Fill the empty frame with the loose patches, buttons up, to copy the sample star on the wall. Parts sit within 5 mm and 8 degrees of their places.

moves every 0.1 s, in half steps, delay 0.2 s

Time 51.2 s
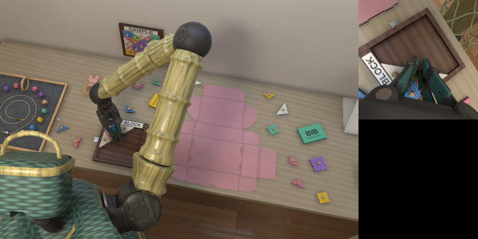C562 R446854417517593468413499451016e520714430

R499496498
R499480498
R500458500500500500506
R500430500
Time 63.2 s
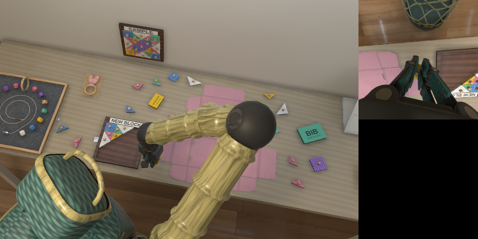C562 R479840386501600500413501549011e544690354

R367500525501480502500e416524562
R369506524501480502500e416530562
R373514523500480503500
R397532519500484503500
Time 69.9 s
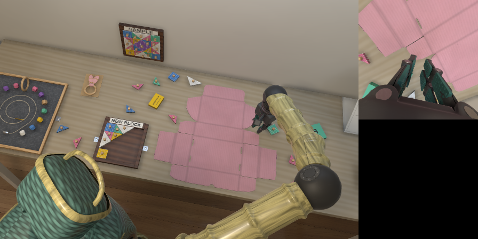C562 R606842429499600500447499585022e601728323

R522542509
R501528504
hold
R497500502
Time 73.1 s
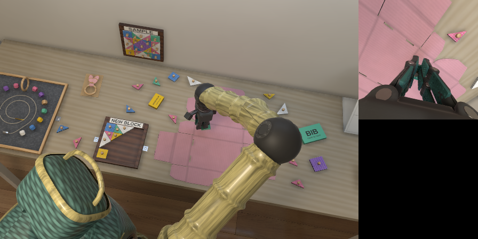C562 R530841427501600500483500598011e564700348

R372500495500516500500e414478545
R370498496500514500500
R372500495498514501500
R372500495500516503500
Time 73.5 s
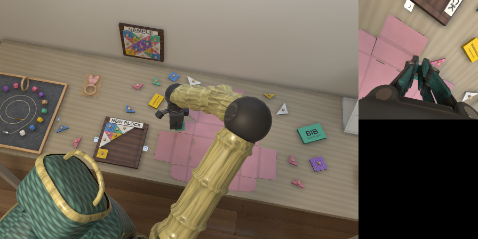C562 R502841426500600500495500600011e544694358

R375506495501516502500
R382514495501514502500
R406532497501510502500
R434546499501506502500
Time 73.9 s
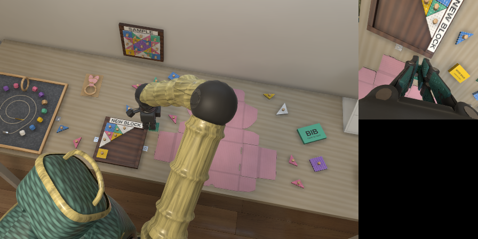C562 R475842425500600500506500600011e522692366

R469546498
R492534499
R500518500500500500500
hold
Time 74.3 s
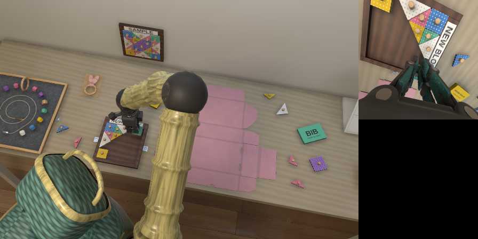C562 R463851424500600500510500600011e512696373

hold
hold
R502500499
hold
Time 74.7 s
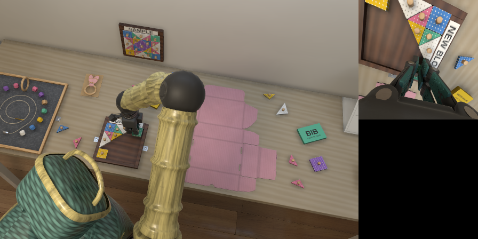C562 R463852424500600500510500599011e512697373

R502500499
hold
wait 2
R500502500
R497504500
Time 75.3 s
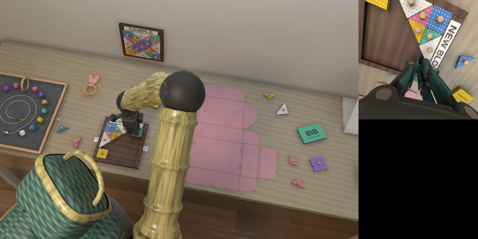C562 R463852424500600500510500600011e512697373

R497508500
R500512500
R501512502
R502508503
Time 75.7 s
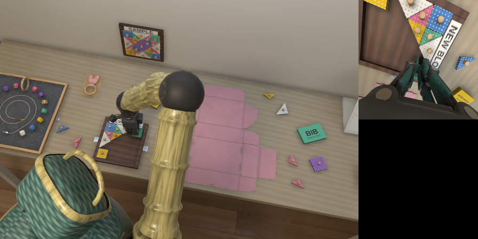C562 R463854424500600500510500600011e511697374

R502506503
R502504503
hold
hold
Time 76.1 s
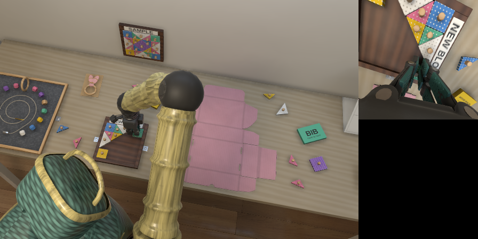C562 R464856425500600500510500600011e511699375

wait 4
R498498501
hold
hold
R500500500
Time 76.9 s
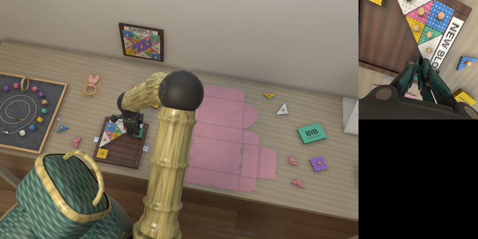C562 R463855425500600500510500600011e511699375

R500500500500500500510
R500500500500500500504
hold
hold
R500496500
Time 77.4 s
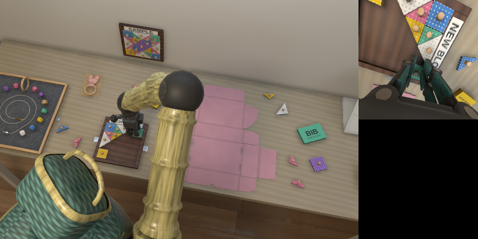C562 R463855425500600500510500600015e511699375

R500476500e516490488
R503454508500500500507
R518438534
R534436567
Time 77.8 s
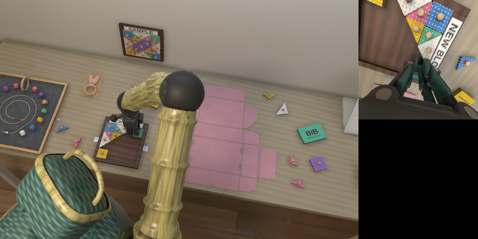C562 R464852425500600500510500600015e514697372

R547456595500498500500
R553482610
R557496615500496500500
R557500615e539568533
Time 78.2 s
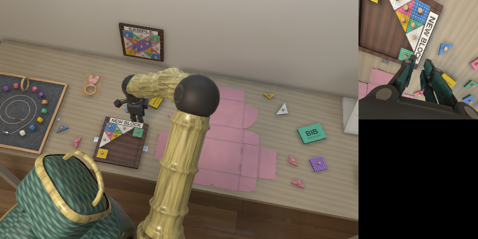C562 R471841441500600500509500600022e525701372

R557502615500498500500
R558502616502496499500
R556502617503496500500
R555502616503496500500
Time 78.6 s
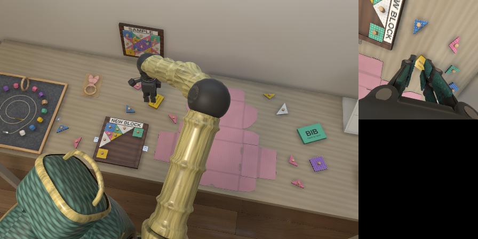C562 R484841466499600499507501600022e531716380

R557506615
R553514610502498499500e488592541
R539532588
R529546563503498498500
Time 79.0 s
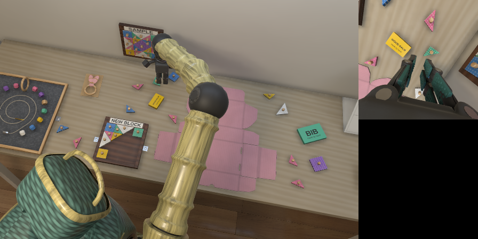C562 R496841490498600499505501600022e531734389

R514548532
R503538510
R498520501
hold
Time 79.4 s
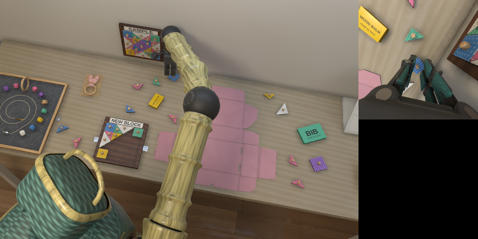C562 R502850502499600500503500600022e528747393

R497500500
hold
R500502500
R500514500
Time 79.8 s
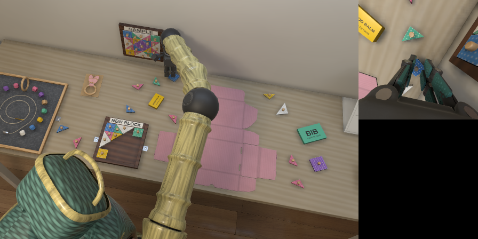C562 R501851502499600500503500600022e528747393

R499528498
R497528500
R498518501500498500485
R500508500
